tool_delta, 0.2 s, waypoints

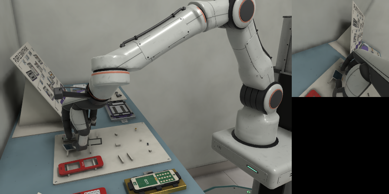R -221 377 646, -18 98 -4, -57 -7 82, 19, tips 24 38 155, 24 95 157, 9 61 105, -14 57 94, -30 56 85. Base. Camera 394, 0 34 94, 100 1 0

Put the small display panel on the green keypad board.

R505505510500501500501t500500500i500500500m500500500r500500500l500500500
